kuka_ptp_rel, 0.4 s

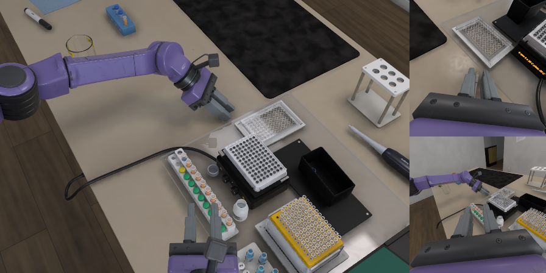R joints 131 58 49 127 126 -1 -21, 509 -45 214, 50 83 -26, 85 -52 0, 26. L joints 85 33 81 40 124 56 -78, 758 250 18, 49 -56 -67, -76 -65 0, 18. Torso joints 576. Camera 361 -298 806, 31 52 -80, 85 -53 -1

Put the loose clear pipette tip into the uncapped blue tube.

L: PTP_REL {A1 0.05, A2 0.32, A3 0.03, A4 0.58, A5 -0.01, A6 -0.38, A7 0.25}
L: GRIP(7.0)
